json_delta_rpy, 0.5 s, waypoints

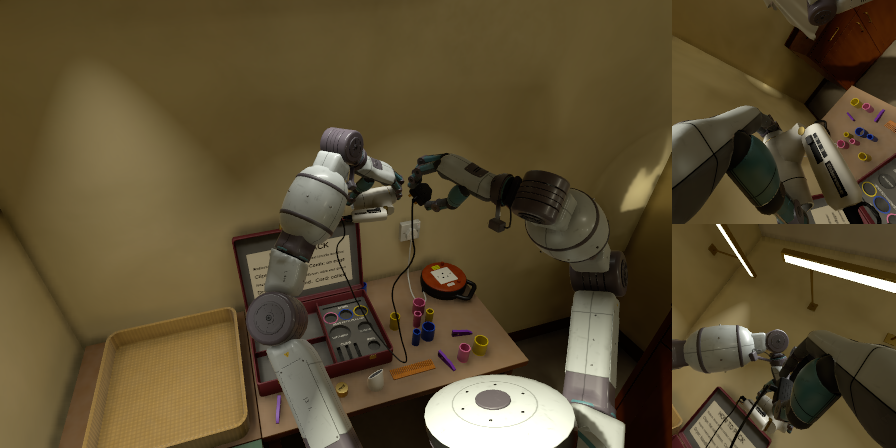R 579 -43 770, 62 33 -72, 63 34 70, 41, tips 20 29 153, 30 89 155, 6 92 155. L 828 -11 624, 42 2 -91, 0 100 2, 119, tips 22 13 151, 31 -136 149, 7 -135 153. Base. Camera -149 355 1249, 80 -21 -57, -27 -96 -3

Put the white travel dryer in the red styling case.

{"right": {"position": {"x": 13.3, "y": 9.3, "z": 76.1}, "rotation": {"roll": 7.6, "pitch": -12.7, "yaw": 11.5}, "grip": 0.22, "thumb": {"thumb_x": 4.1, "thumb_y": 42.9, "thumb_z": -15.9}, "index": {"index_x": -0.9, "index_y": -32.0, "index_z": -10.0}, "middle": {"middle_x": 0.5, "middle_y": -15.6, "middle_z": -5.0}}, "left": {"position": {"x": 40.1, "y": 99.6, "z": -59.7}, "rotation": {"roll": 1.3, "pitch": 0.8, "yaw": -0.1}, "grip": 0.95, "thumb": {"thumb_x": -3.6, "thumb_y": -33.6, "thumb_z": 1.9}, "index": {"index_x": -2.1, "index_y": 39.5, "index_z": 6.1}, "middle": {"middle_x": 0.6, "middle_y": 23.9, "middle_z": 2.3}}, "base": {"forward": -0.1, "left": -0.2, "turn_left": 0.0}}
